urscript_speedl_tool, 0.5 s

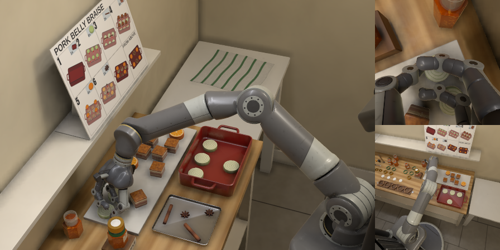R -278 1336 1168, -33 91 -27, -68 -3 73, 49, tips 0 -37 176, 30 -21 141, 0 36 180, -30 -21 141. Base. Camera 1376, -1 65 76, 100 1 0

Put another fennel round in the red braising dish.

speedl(in_tool([0.013, -0.051, -0.115, 0.03, 0.00, -0.06]), a=5)
rq_move(199)
set_thumb([0.000, 0.009, -0.001])
set_index([0.000, 0.000, 0.000])
set_middle([0.000, 0.000, 0.000])
set_ring([0.000, 0.000, 0.000])
set_base([0.000, 0.000, 0.000])
